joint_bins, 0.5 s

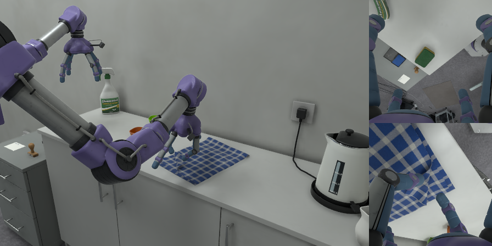R joints 21 32 87 94 -136 -30, 577 -427 67, 3 21 -98, 13 97 21, 40, tips 0 -30 179, 146 0 157, 0 30 179, -146 0 157. L joints 64 -6 54 71 -164 159, 753 194 274, 0 0 -100, -16 -99 0, 195, tips 0 110 179, 110 0 179, 0 -110 179, -110 0 179. Camera -331 -894 600, 84 41 -37, 44 -90 0

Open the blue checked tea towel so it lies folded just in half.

123 134 127 126 138 121 52 128 128 128 128 128 128 128 128 128 128 128 128 128 128 128 128 127 129 255 128 128 128 128 128 128 128 128 128 128 128 128
